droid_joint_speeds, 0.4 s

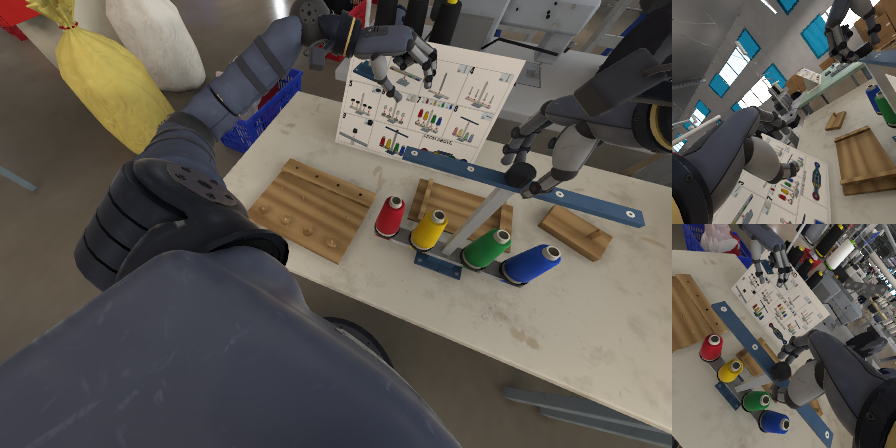R joints 104 29 -78 118 81 -76 52, 437 18 310, 1 0 -100, 75 66 1, 42, tips 15 18 124, 24 76 126, 6 75 125, -10 41 60, -22 40 54. L joints 31 62 -11 103 114 -54 -41, 546 268 279, 36 -49 -79, -45 65 -61, 44, tips 15 -17 125, 24 -77 125, 6 -76 125, -10 -40 66, -22 -39 60. Torso joints 605. Base. Head 44 60. Camera 98 45 559, 36 35 -87, 70 -72 0

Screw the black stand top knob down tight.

[-0.40, -0.03, 0.35, -0.56, 1.01, 0.06, -2.52, 0.56, 0.000, 0.000, 0.000, 0.000, -0.004, 0.000, 0.000, 0.000, 0.000, 0.000, 0.000, 0.002, -0.002, 0.002, 0.000, 0.00, 0.00, 0.00, 0.00, 0.00, 0.00, 0.00, 0.54, 0.000, 0.000, 0.000, 0.000, 0.000, 0.000, 0.000, 0.000, 0.000, 0.000, 0.000, 0.000, 0.000, 0.000, 0.000, 0.000, 0.000, 0.000, 0.000, 0.00, 0.00]
